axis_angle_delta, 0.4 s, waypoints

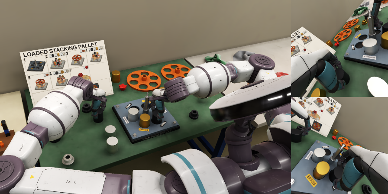R 621 27 89, 1 0 -100, 99 -17 0, 54, tips 21 21 153, 34 95 154, 8 96 154. L 743 288 57, 0 0 -100, -81 58 0, 41, tips 22 -28 153, 33 -89 154, 9 -90 153. Base. Camera -185 485 921, 70 -34 -63, -37 -92 8

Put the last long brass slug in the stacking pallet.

right position: 4.3 -2.2 4.1; rotation: -0.02 -0.06 1.00 1.9; gripper: 5.5; thumb: 0.0 -0.1 0.0; index: 0.0 0.1 0.0; middle: 0.1 -0.1 0.0
left position: 0.1 0.0 0.1; gripper: 2.6; thumb: 0.2 -3.2 -0.9; index: -0.1 1.6 -0.4; middle: -0.1 1.6 -0.5
base: 0.0 0.0 0.0
